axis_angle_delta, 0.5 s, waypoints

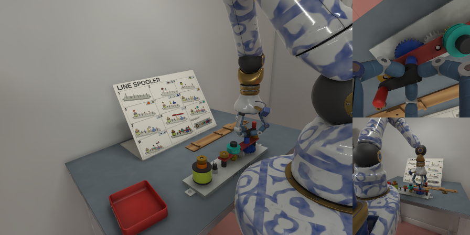R 245 -256 874, 1 0 -100, 99 12 1, 21, tips 0 -18 131, 15 9 130, -16 10 131. Base. Camera 178 395 1185, 43 -83 -35, -90 -43 -8

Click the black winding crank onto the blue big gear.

position: -0.1 0.1 -0.3; rotation: -0.04 -0.03 1.00 0.5; gripper: 0.7; thumb: 0.0 0.8 -0.5; index: -1.0 -0.6 -0.7; middle: 1.0 -0.7 -0.6
base: 0.0 0.0 0.0
